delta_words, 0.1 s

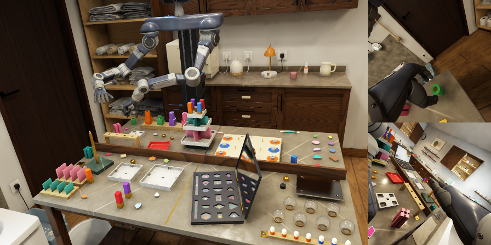R -512 580 1611, 16 88 -44, 29 -47 -83, 30, tips 56 103 74, 27 144 97, 4 153 102, -17 144 97, -40 123 85. L -400 690 1741, -4 100 1, 94 4 -35, 46, tips 14 -16 125, 24 -78 126, 7 -77 125, -10 -40 66, -22 -39 59. Base. Camera 752, -4 40 91, 100 9 0

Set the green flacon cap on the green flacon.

R right 0 tipaway 0 close 1t501500500l500500500 L down 2 open 1t500500500i500501500m500501500r500500499l501500500 B500500500
